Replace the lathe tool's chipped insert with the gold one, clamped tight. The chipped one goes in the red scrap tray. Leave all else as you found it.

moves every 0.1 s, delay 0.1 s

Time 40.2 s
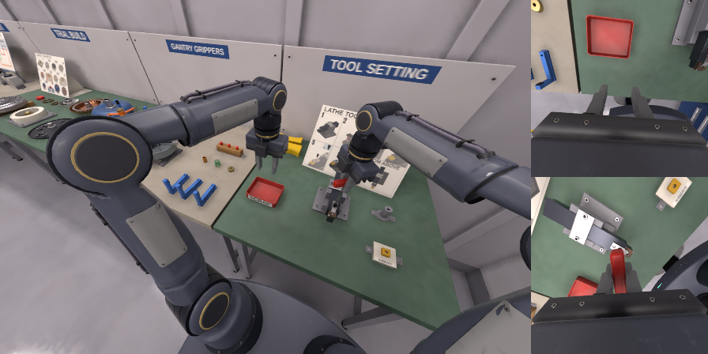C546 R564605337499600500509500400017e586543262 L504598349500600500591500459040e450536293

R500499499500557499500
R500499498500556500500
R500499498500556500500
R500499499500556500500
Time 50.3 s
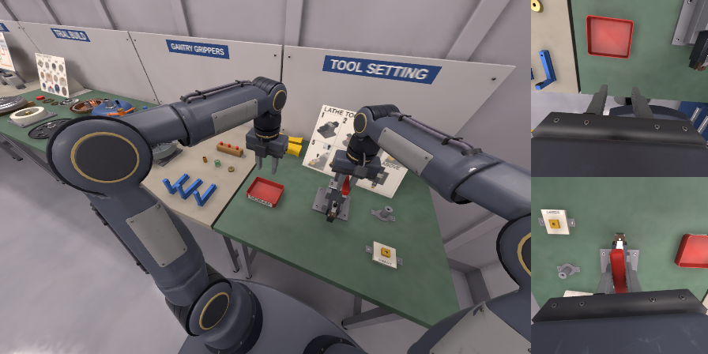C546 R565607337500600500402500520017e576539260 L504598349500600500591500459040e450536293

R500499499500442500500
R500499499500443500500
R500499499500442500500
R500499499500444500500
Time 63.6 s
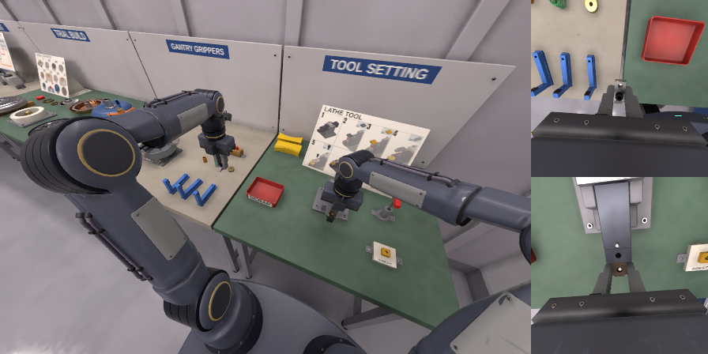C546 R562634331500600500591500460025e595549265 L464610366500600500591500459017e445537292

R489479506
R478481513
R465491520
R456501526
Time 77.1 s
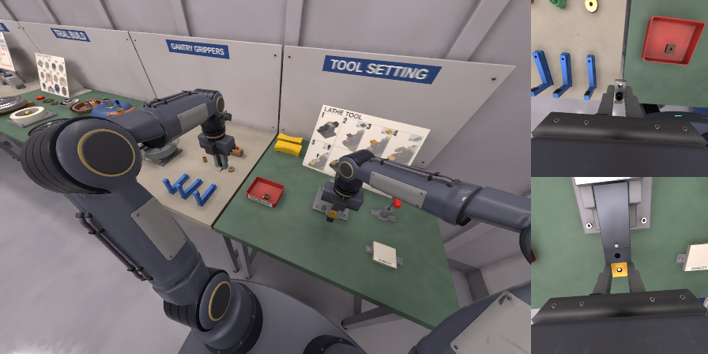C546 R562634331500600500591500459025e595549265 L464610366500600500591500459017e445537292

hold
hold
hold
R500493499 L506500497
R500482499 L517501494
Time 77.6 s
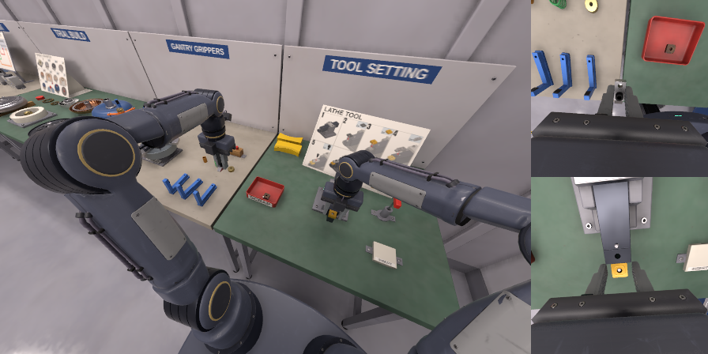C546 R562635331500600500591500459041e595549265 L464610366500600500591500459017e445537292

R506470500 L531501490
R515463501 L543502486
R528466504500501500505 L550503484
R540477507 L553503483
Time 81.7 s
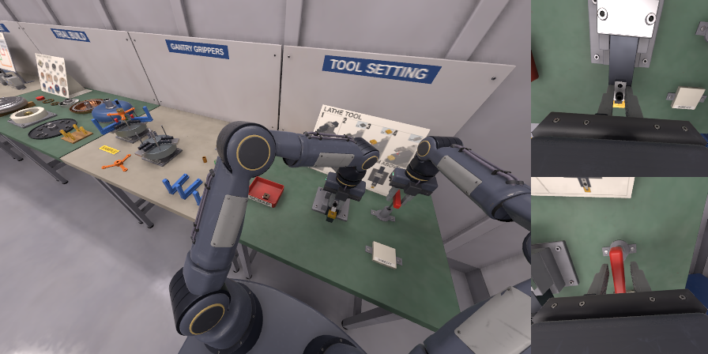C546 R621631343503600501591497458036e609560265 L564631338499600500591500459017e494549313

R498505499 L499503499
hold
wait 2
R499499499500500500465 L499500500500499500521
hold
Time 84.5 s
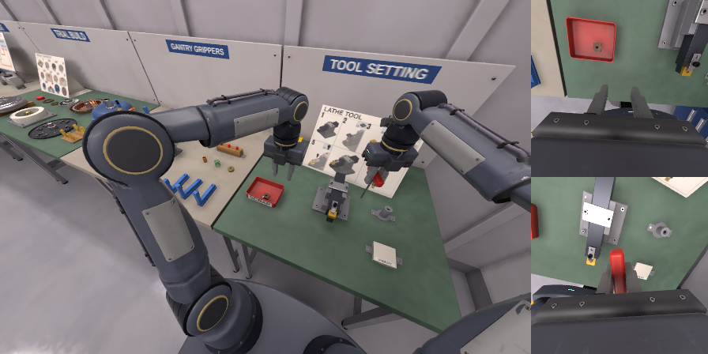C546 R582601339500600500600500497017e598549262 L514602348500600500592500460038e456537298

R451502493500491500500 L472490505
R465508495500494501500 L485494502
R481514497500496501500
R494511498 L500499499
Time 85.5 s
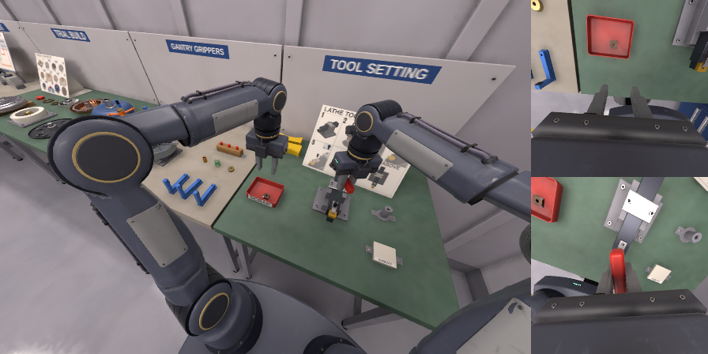C546 R564605337500600500600500510017e594548264 L504599350500600500592500460038e450536293

hold
hold
R501499499 L501500499
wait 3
R500501498
R500502497
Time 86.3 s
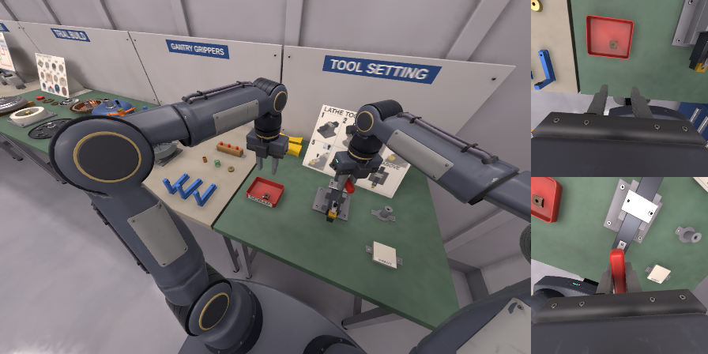C546 R564605337500600500600500510017e594548264 L505599350500600500592500460038e451536293

R501503498
R500503499
R500504499
R500504499
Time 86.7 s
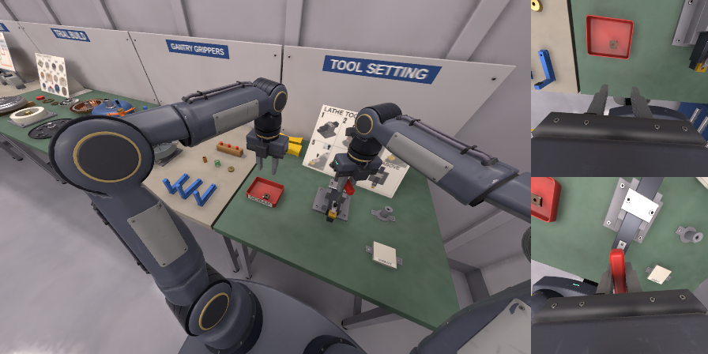C546 R564606337500600500600500510017e595548264 L505599350500600500592500460038e451536293

hold
hold
R500500499499507500500
R500500500499517500500
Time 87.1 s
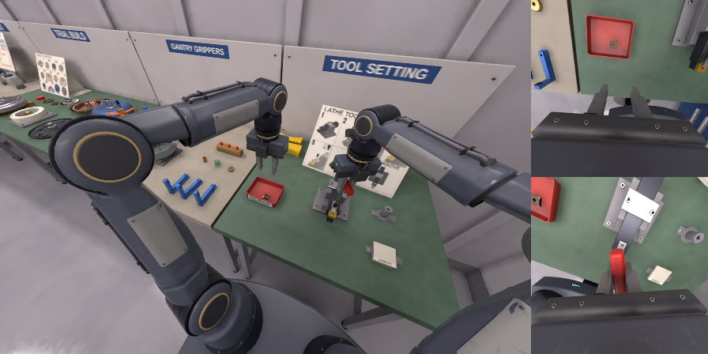C546 R564607337500600500600500510017e595548264 L505599350500600500592500460038e451536293

R500500499499533500500
R500500499500547500500
R500500499500554499500
R500500499500555499500
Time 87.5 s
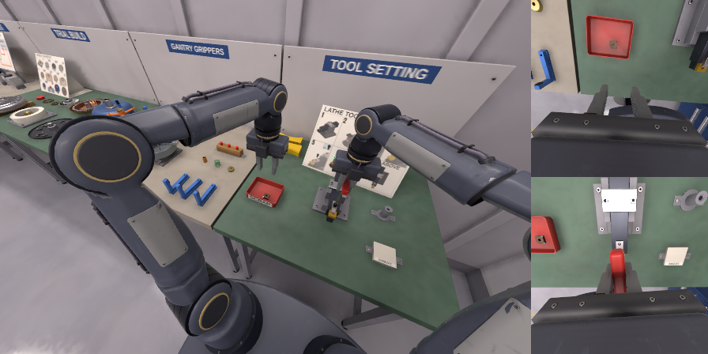C546 R565607337499600500591501458017e593547264 L505599350500600500592500460038e451536293

R500500499500556499500
R500500499500556500500
R500500499500555500500
R500500499500555500500
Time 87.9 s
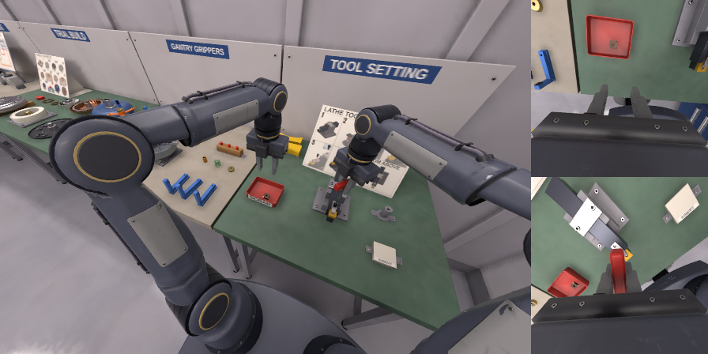C546 R565607337499600500533501406017e589544262 L505599350500600500592500460038e451536293

R500500499500555500500
R500500499500555500500
R500500499500555500500
R500500499500556500500
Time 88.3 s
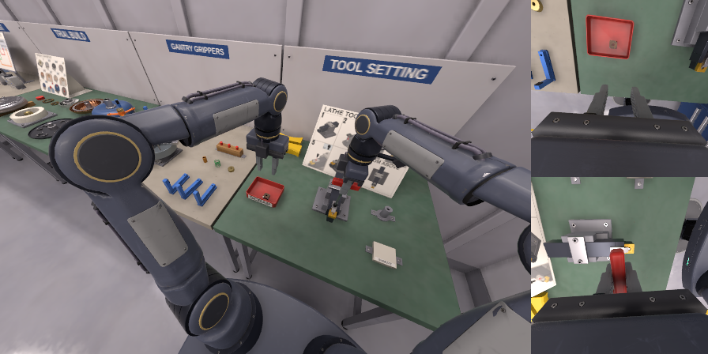C546 R565607337499600501456500410017e585542261 L505599350500600500592500460038e451536293

R500500499500555500500
R500500499500554500500
R500500499500556499500
R500500499500555499500
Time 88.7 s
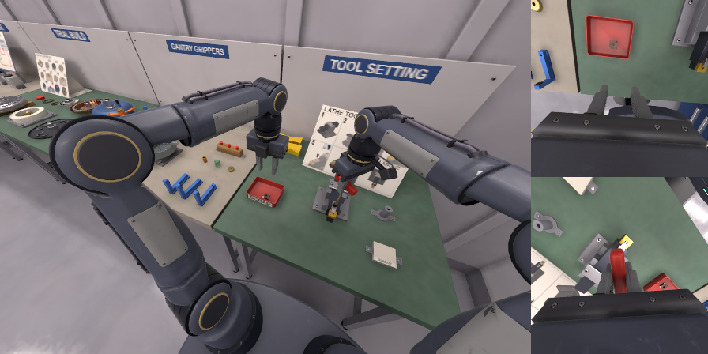C546 R565607337500600501406500467017e580540260 L505599350500600500592500460038e451536293

R500500499500556500500
R500500499500555500500
R500500499500555500500
R500500499500555500500
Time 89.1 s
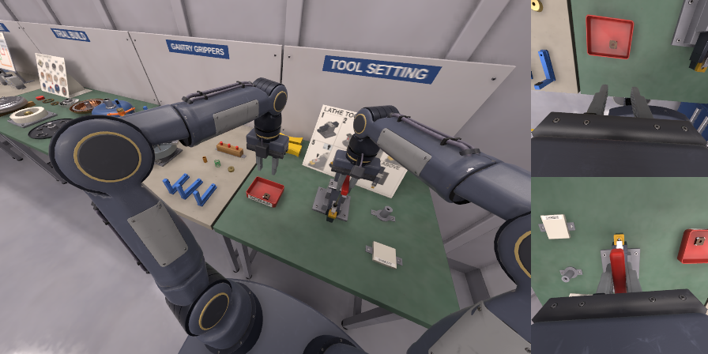C546 R565607337501600500411501545017e576539260 L505599350500600500592500460038e451536293

R500500499501556500500
R500500499501555499500
R500500499500554499500
R500500499500554500500
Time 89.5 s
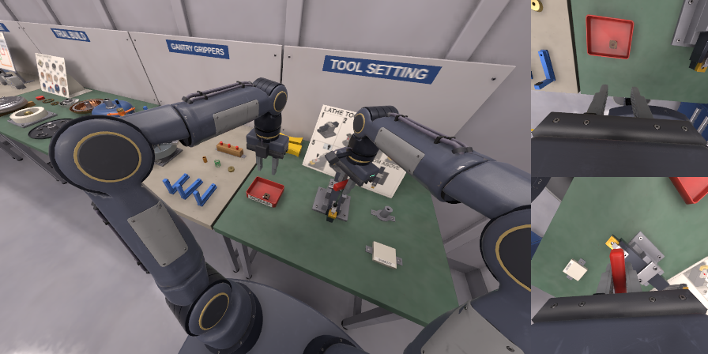C546 R565608337501600500469501595017e571538260 L505599350500600500592500460038e451536293

R500500499500556500500 L500499499
R500500498501556499500
R500500498500556499500
R500500499500551500500
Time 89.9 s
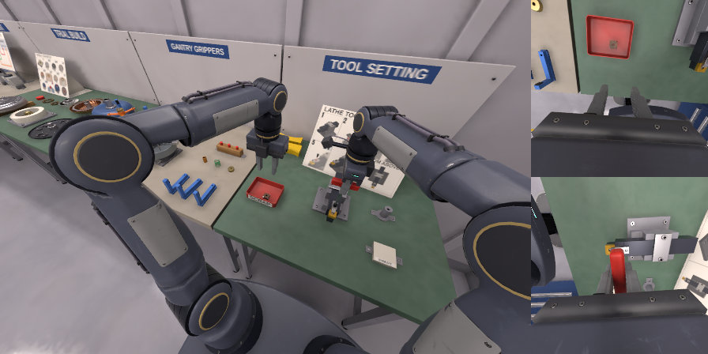C546 R565608337501600499546500589017e567538260 L505599350500600500592500460038e451536293

R500496499500526500500
R500493499500497500500
R500492499500470500500
R501496499500453500500
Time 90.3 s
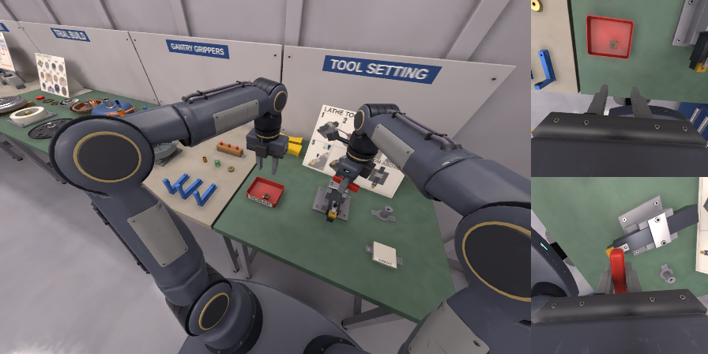C546 R565606337500600499566501575017e564537260 L505599350500600500592500460038e451536293

R501499499501445500500
R500499498500444500500
R500499498500443500500
R500499499500444500500
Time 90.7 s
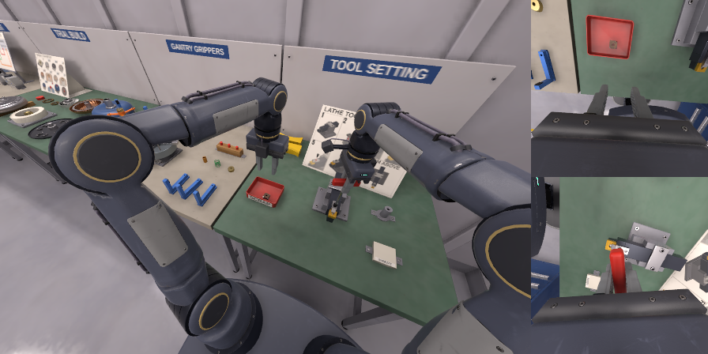C546 R564606337501600500494500600017e569538259 L505599350500600500592500460038e451536293

R500500499500445501500
R500499499500445500500
R500499499500444500500
R500499499500445500500
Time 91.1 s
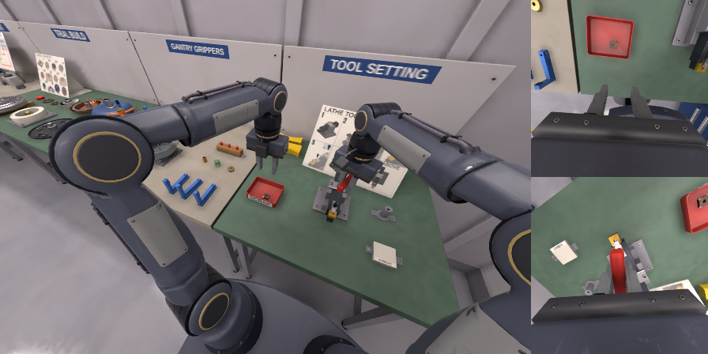C546 R565606337501600501424500565017e574538259 L505599350500600500592500460038e451536293

R500500499500444500500
R500499499500443500500
R500499499500444500500
R500499499500443500500
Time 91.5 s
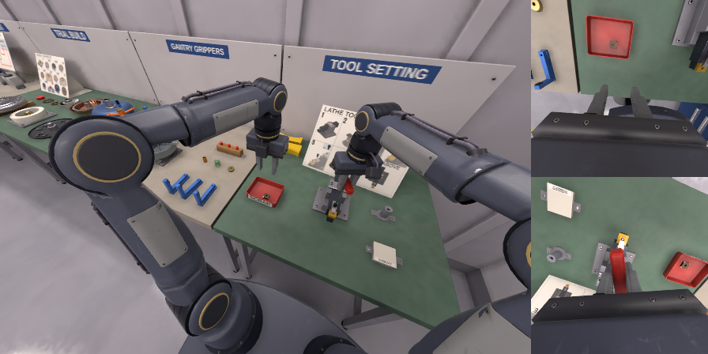C546 R565606337500600501400500491017e578540259 L505599350500600500592500460038e451536293

R500500499500444500500
R500500499500443500500
R500499499500444500500
R499499499500444500500
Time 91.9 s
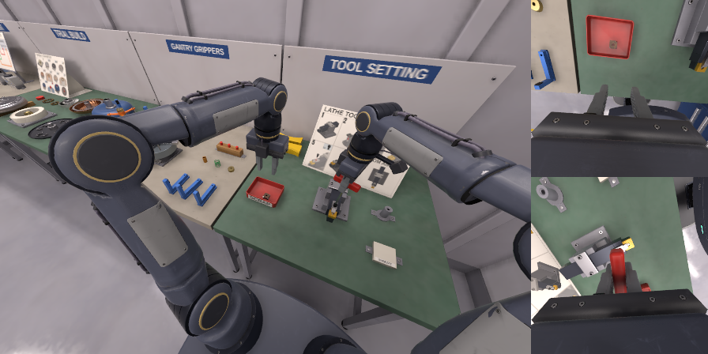C546 R565606337500600501438500422017e582541260 L505599350500600500592500460038e451536293

R499499498500443500500
R500499498500445500500
R500499499500444500500
R500499499500444500500
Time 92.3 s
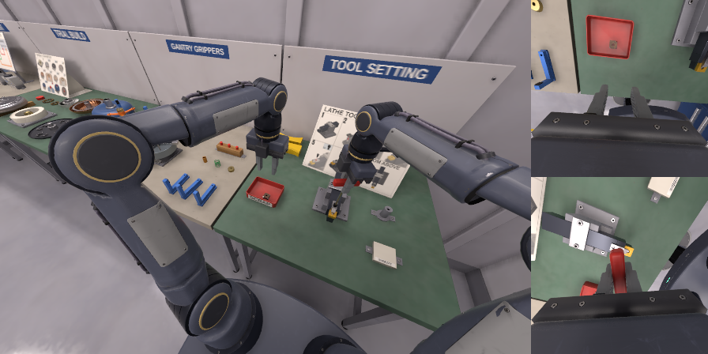C546 R564606337499600500503500400017e586543261 L505599350500600500592500460038e451536293

R500500499500444500500
R500500499500444500500
R500499499500444501500
R500499499500448501500
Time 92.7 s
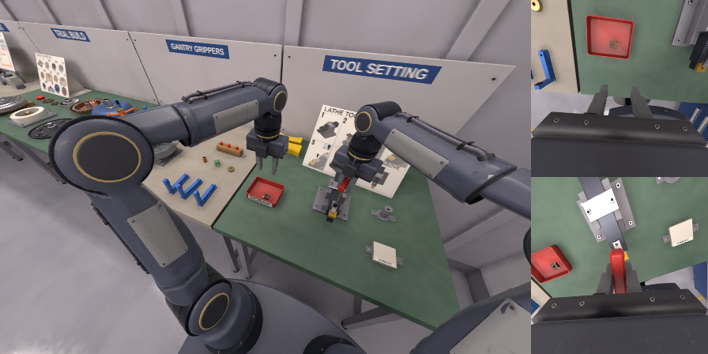C546 R565606337500600499575500434017e590545263 L505599350500600500592500460038e451536293

R500501498500467500500
R500504498500487500500
R499504499
R500504499
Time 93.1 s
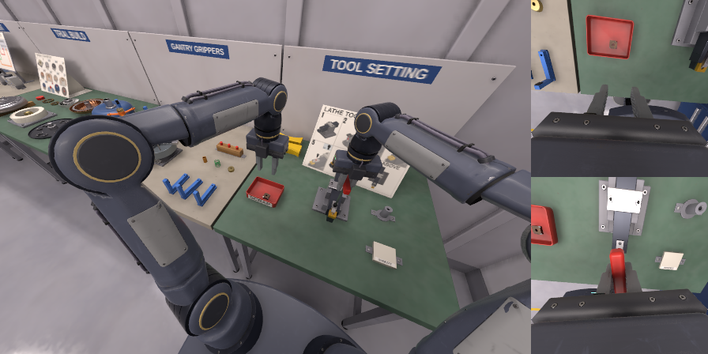C546 R565607337499600499598501478017e593547264 L505599350500600500592500460038e451536293

hold
hold
R500500499500523500500
R500500499500546500500
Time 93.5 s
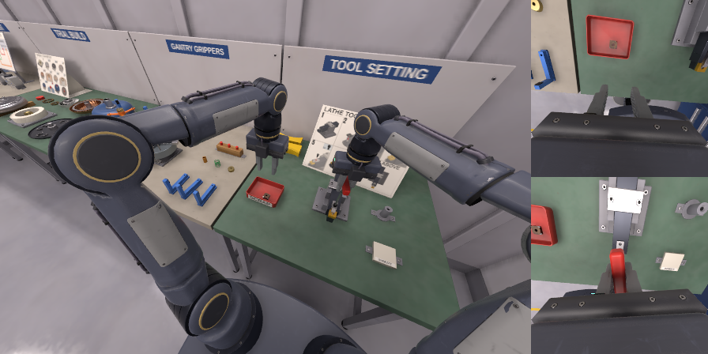C546 R564608337499600499597501475017e593547264 L505599350500600500592500460038e451536293

R500500499500557499500
R500500499500558499500
R500500499500557500500
R500500499500558500500
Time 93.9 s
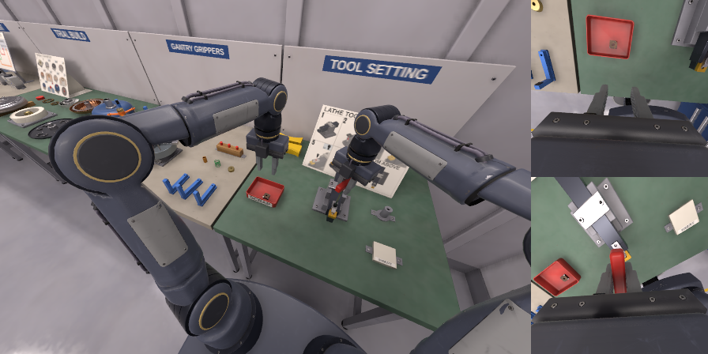C546 R565608337499600500550500413017e589545262 L505599350500600500592500460038e451536293

R500500499500557499500
R500500499500557499500
R500500499500557500500
R500500499500558500500
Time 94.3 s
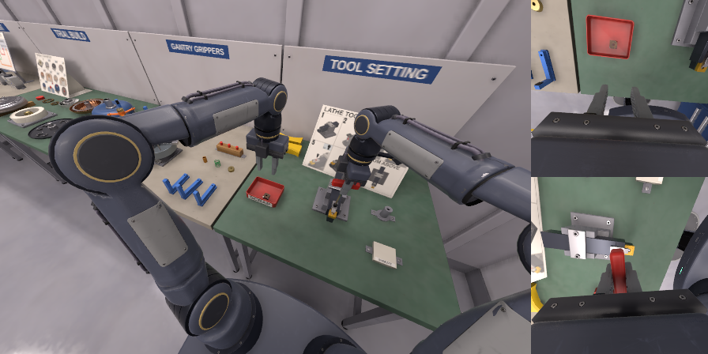C546 R565608337499600501470500405017e585542261 L505599350500600500592500460038e451536293

R500500499500558500500
R500500499500557500500
R500500499500557500500
R500500499500557500500
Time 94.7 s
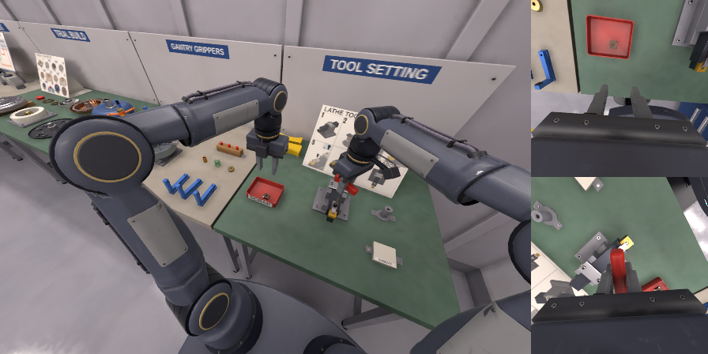C546 R565608337500600501414500449017e581541260 L505599350500600500592500460038e451536293

R500500499500557500500
R500500499500557499500
R500500499500557499500
R500500499500559500500
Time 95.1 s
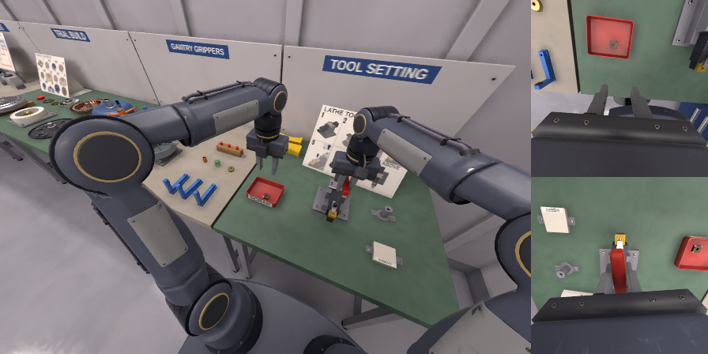C546 R565608337501600500407501538017e576539260 L505599350500600500592500460038e451536293

R500500499501557500500
R500500499500557500500
R500500499500557499500
R500500499500557499500
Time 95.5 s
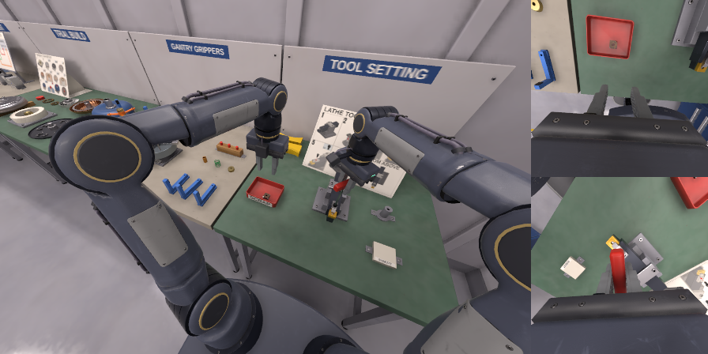C546 R565608337500600499465501594017e571538260 L505599350500600500592500460038e451536293

R500501498501558499500
R500501498501558500500
R500500499500557500500
R500500499500551500500
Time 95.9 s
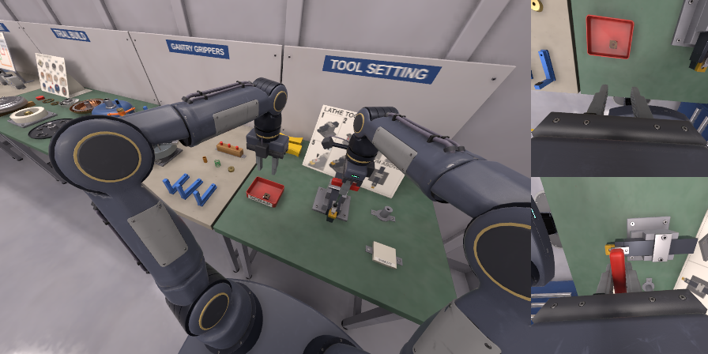C546 R565608337500600500545500589017e566537259 L505599350500600500592500460038e451536293

R500496499500528499500
R500493499500498500500
R500492499500470500500
R501496498500453500500
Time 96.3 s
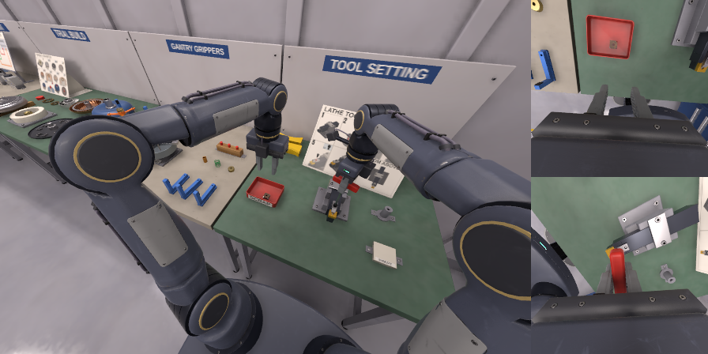C546 R565606337500600499566501575017e564537260 L505599350500600500592500460038e451536293

R500499498500446500500
R500500499500445501500
R500499499500443501500
R500499499500443500500
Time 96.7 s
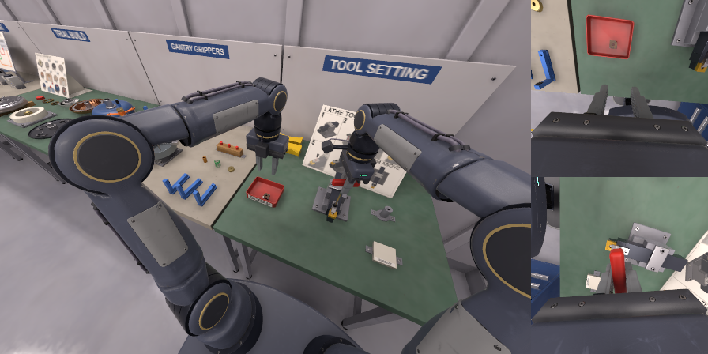C546 R565606337501600499495501600017e568538259 L505599350500600500592500460038e451536293

R500499499500444500500
R500499499500443500500
R500499499500444500500
R500500499500445500500
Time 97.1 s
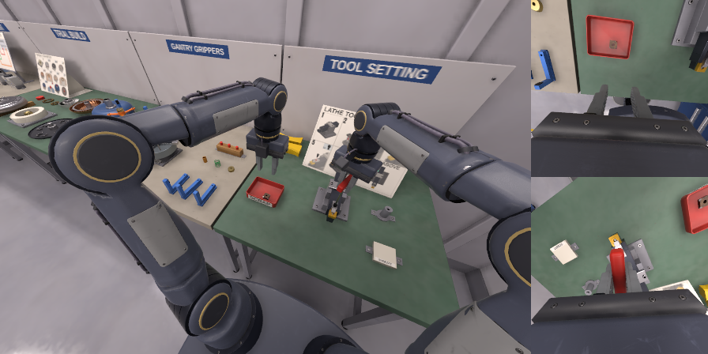C546 R565606337501600500424501565017e573538259 L505599350500600500592500460038e451536293

R500500499500444501500
R500499499500445501500
R500499499500445500500
R500499499500444500500
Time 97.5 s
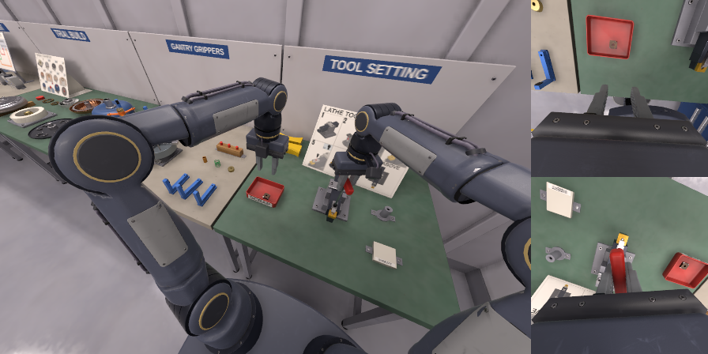C546 R565606337500600501400500491017e578540260 L505599350500600500592500460038e451536293

R500499499500444500500
R500499499500444500500
R500499498501444500500
R499499498500444500500
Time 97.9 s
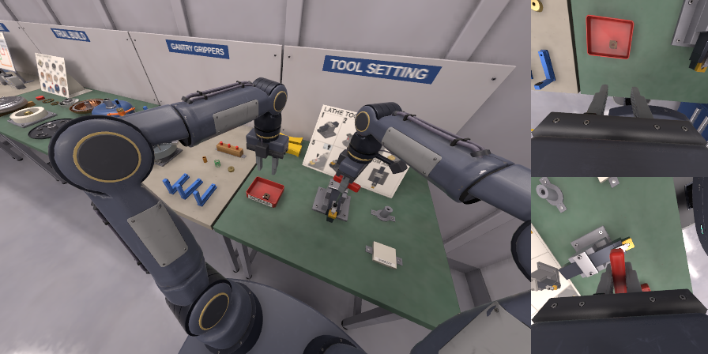C546 R565606337500600500438500421017e582541260 L505599350500600500592500460038e451536293

R500499499500444500500
R500500499500443500500
R500500499500444500500
R499499499500443500500
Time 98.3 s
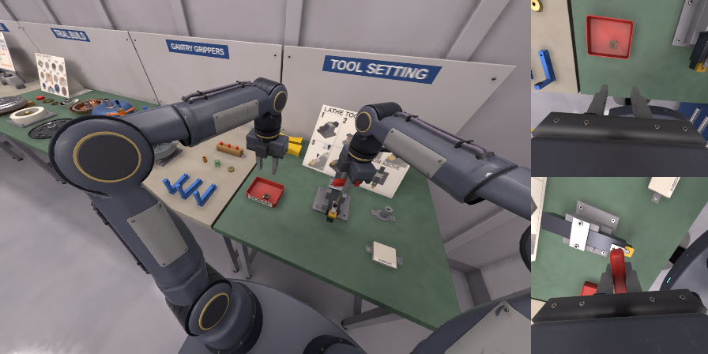C546 R565606337499600500503500400017e586543261 L505599350500600500592500460038e451536293

R500499499500444501500
R500499498500444501500
R500499498500444500500
R500500499501448500500
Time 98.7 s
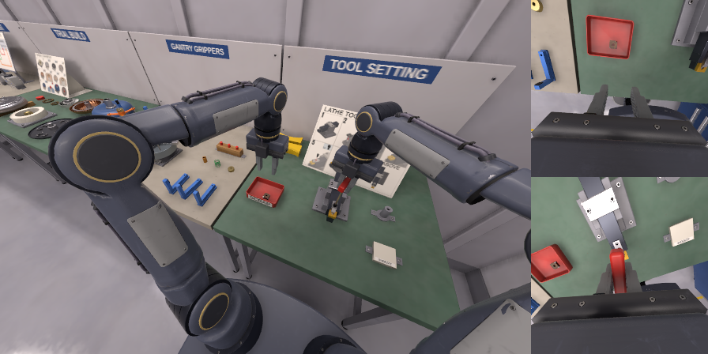C546 R564606337499600499581500441017e590545263 L505599350500600500592500460038e451536293

R500502499500466500500
R500504499500486500500
R499504499
R500504499
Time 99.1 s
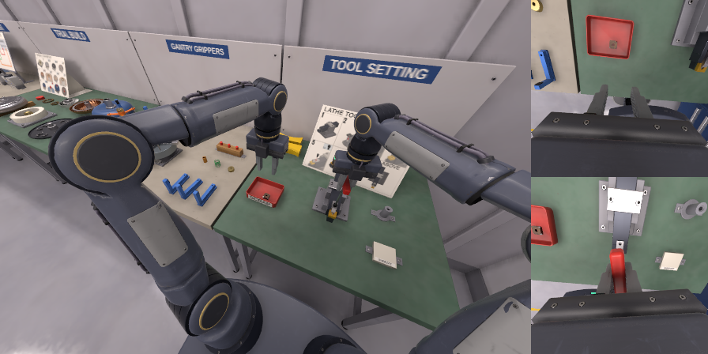C546 R564607337500600499597500478017e592547264 L505599350500600500592500460038e451536293

hold
hold
hold
R500500499500523500500
R500500499500546500500
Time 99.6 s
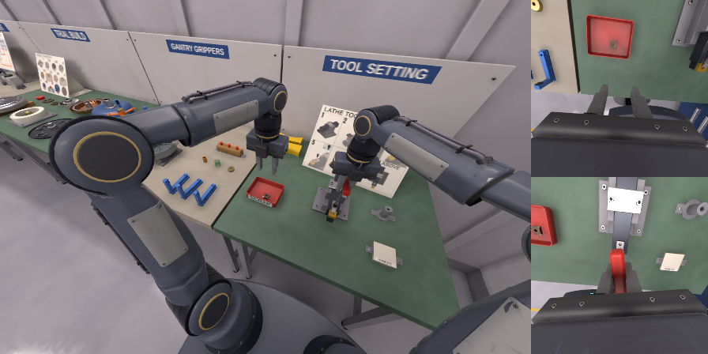C546 R564608337499600499597500478017e593547264 L505599350500600500592500460038e451536293

R500501499500557500500
R500501499500558500500
R500500499500558500500
R500500499500558499500
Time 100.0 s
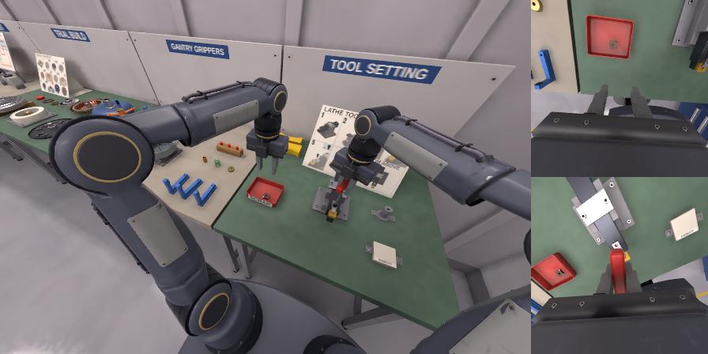C546 R565608337499600500558501419017e589545262 L505599350500600500592500460038e451536293

R500500499500558499500
R500500499500556500500
R500500499500558500500
R500501499500558500500
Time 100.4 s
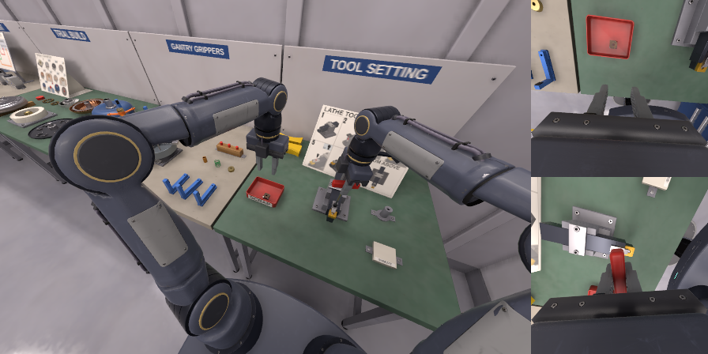C546 R565608337499600500491500400017e585542261 L505599350500600500592500460038e451536293

R500501499500557500500
R500501499500557500500
R500501499500558500500
R500501499500558500500
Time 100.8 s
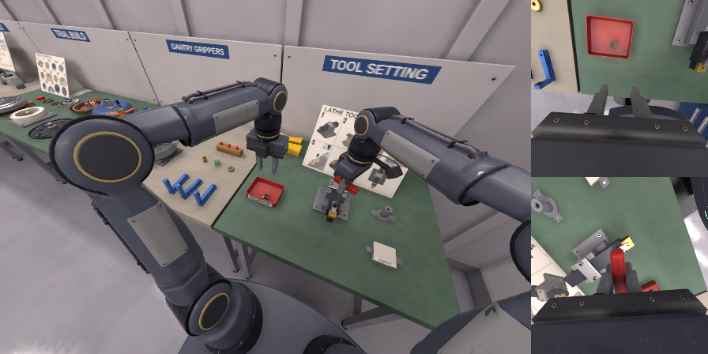C546 R565608337500600501414500448017e581541260 L505599350500600500592500460038e451536293

R500501499500557500500
R500500499500558500500
R500500499500558499500
R500500499500558499500
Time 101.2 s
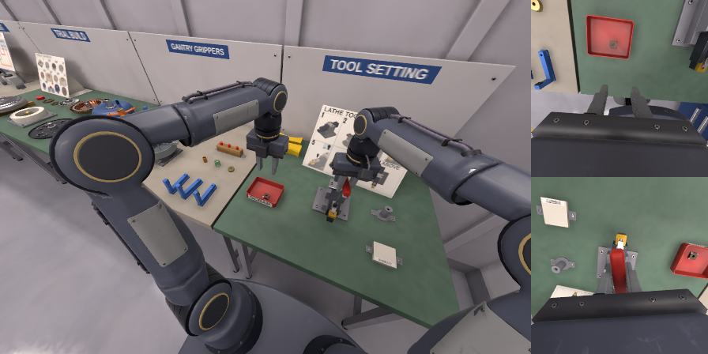C546 R565608337500600501404500527017e576539260 L505599350500600500592500460038e451536293

R500500499500558500500
R500501499500558500500
R500501499500558500500
R500501498500557499500
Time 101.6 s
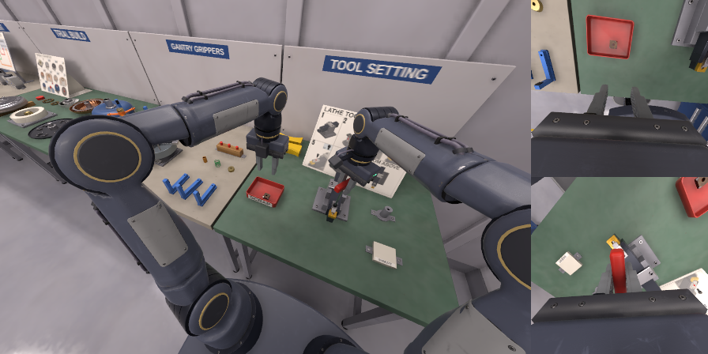C546 R565608337500600500456501590017e571538260 L505599350500600500592500460038e451536293

R500501498500558499500
R500501498500557499500
R500501499500558500500
R500500499500553500500
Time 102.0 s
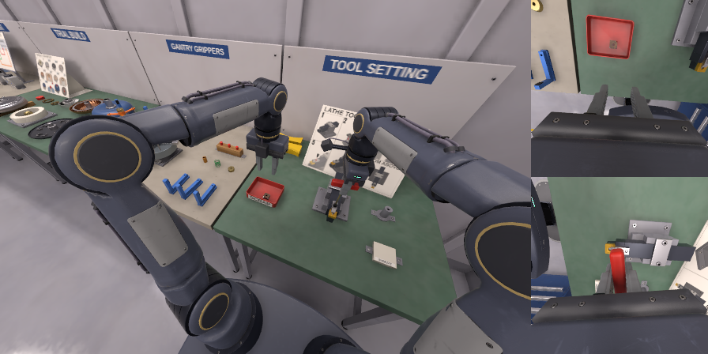C546 R565608337500600499535500594017e566538260 L505599350500600500592500460038e451536293

R500496499500527500500
R500493499500498499500
R500492499500470500500
R500496498500453500500
